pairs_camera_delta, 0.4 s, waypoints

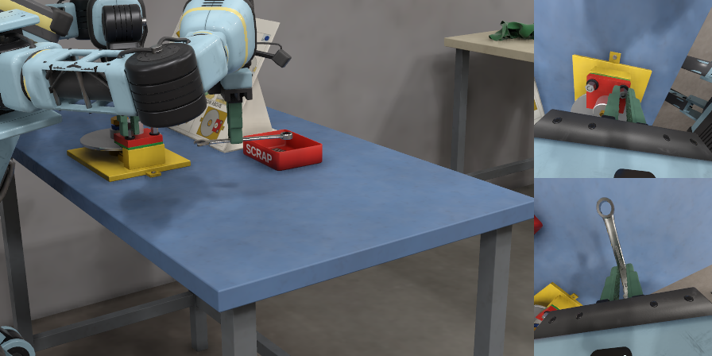R -55 -75 1526, 3 95 31, 19 30 -93, 13. L -272 -97 1744, 2 95 31, -86 18 -48, 13. Base. Camera 533, -2 -95 -31

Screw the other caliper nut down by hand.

R: position x=+0 y=+0 z=+0 grip=-13 | L: position x=+0 y=+0 z=-1 rotation rx=-0.7 ry=-30.6 rz=-10.1 grip=+14 | base forward=+0 left=+0 turn_left=+0.0
